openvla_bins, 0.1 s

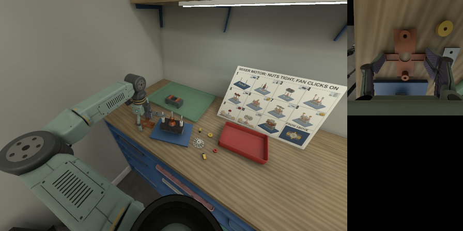R -167 40 668, 0 74 67, 29 -64 71, 88. Base. Head 3 42. Camera 1349, 0 -74 -67

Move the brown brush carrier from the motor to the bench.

128 128 128 128 128 128 218 128 128 128 128 128
